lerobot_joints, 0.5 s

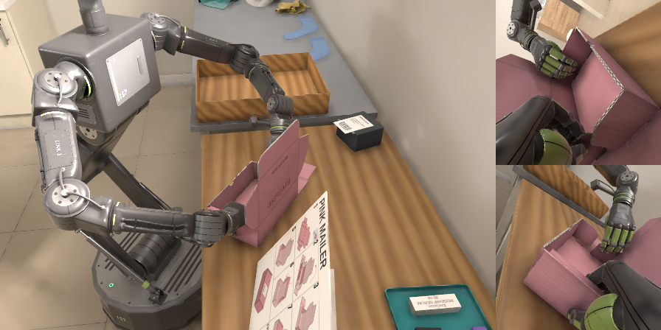R joints 58 46 -71 73 121 -63 -81, 502 -189 811, 1 22 -97, 4 97 22, 4, tips 16 41 124, 20 60 125, 4 59 124, -13 58 122, -29 60 110. L joints 63 32 -77 82 93 -41 -67, 555 35 830, 40 -14 -91, 10 99 -11, 0, tips 15 -41 123, 21 -52 125, 4 -52 124, -13 -51 120, -27 -51 109. Torso joints 399. Base. Camera 855 -857 1639, -33 71 -62, 92 39 -3
{"right_j1.pos": 58.4, "right_j2.pos": 46.5, "right_j3.pos": -71.3, "right_j4.pos": 72.6, "right_j5.pos": 121.4, "right_j6.pos": -62.6, "right_j7.pos": -81.0, "right_grip.pos": 4, "right_thumb_x.pos": 15.5, "right_thumb_y.pos": 40.7, "right_thumb_z.pos": 123.6, "right_index_x.pos": 19.7, "right_index_y.pos": 59.9, "right_index_z.pos": 124.9, "right_middle_x.pos": 3.7, "right_middle_y.pos": 58.7, "right_middle_z.pos": 123.6, "right_ring_x.pos": -12.6, "right_ring_y.pos": 58.1, "right_ring_z.pos": 121.9, "right_little_x.pos": -28.6, "right_little_y.pos": 60.4, "right_little_z.pos": 110.0, "left_j1.pos": 63.5, "left_j2.pos": 31.8, "left_j3.pos": -77.3, "left_j4.pos": 81.6, "left_j5.pos": 93.2, "left_j6.pos": -41.1, "left_j7.pos": -67.1, "left_grip.pos": 0, "left_thumb_x.pos": 14.8, "left_thumb_y.pos": -40.6, "left_thumb_z.pos": 123.2, "left_index_x.pos": 21.0, "left_index_y.pos": -52.3, "left_index_z.pos": 124.7, "left_middle_x.pos": 3.7, "left_middle_y.pos": -52.0, "left_middle_z.pos": 124.4, "left_ring_x.pos": -12.7, "left_ring_y.pos": -51.2, "left_ring_z.pos": 119.6, "left_little_x.pos": -27.4, "left_little_y.pos": -50.9, "left_little_z.pos": 109.1, "t1.pos": 399.0, "forward.pos": 0.0, "left.pos": 0.0, "turn_left.pos": 0.0}

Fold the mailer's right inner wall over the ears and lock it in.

{"right_j1.pos": 58.2, "right_j2.pos": 46.8, "right_j3.pos": -71.1, "right_j4.pos": 73.0, "right_j5.pos": 121.5, "right_j6.pos": -62.4, "right_j7.pos": -81.1, "right_grip.pos": 0, "right_thumb_x.pos": 15.5, "right_thumb_y.pos": 52.6, "right_thumb_z.pos": 120.6, "right_index_x.pos": 20.5, "right_index_y.pos": 43.7, "right_index_z.pos": 118.0, "right_middle_x.pos": 4.6, "right_middle_y.pos": 47.2, "right_middle_z.pos": 116.8, "right_ring_x.pos": -12.7, "right_ring_y.pos": 50.8, "right_ring_z.pos": 119.0, "right_little_x.pos": -28.7, "right_little_y.pos": 60.1, "right_little_z.pos": 109.9, "left_j1.pos": 63.0, "left_j2.pos": 32.9, "left_j3.pos": -77.4, "left_j4.pos": 82.8, "left_j5.pos": 92.9, "left_j6.pos": -41.0, "left_j7.pos": -66.0, "left_grip.pos": 1, "left_thumb_x.pos": 14.9, "left_thumb_y.pos": -38.1, "left_thumb_z.pos": 123.3, "left_index_x.pos": 21.6, "left_index_y.pos": -54.0, "left_index_z.pos": 124.7, "left_middle_x.pos": 3.9, "left_middle_y.pos": -54.2, "left_middle_z.pos": 124.5, "left_ring_x.pos": -12.6, "left_ring_y.pos": -53.8, "left_ring_z.pos": 119.9, "left_little_x.pos": -27.4, "left_little_y.pos": -52.9, "left_little_z.pos": 109.1, "t1.pos": 398.9, "forward.pos": 0.0, "left.pos": 0.0, "turn_left.pos": 0.0}
